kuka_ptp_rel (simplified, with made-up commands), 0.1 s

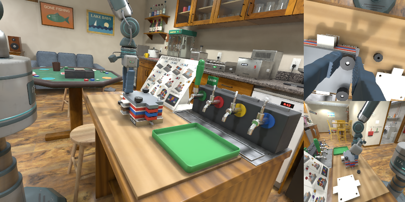R joints 21 40 109 1 30 -12, 519 -189 118, 1 0 -100, 18 98 0, 28. Torso joints 258. Camera 228 -828 295, 53 79 -30, 84 -53 10

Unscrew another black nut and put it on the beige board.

PTP_REL {A1 0.36, A2 -0.32, A3 0.72, A4 0.50, A5 -0.76, A6 -13.62}
GRIP(1.5)
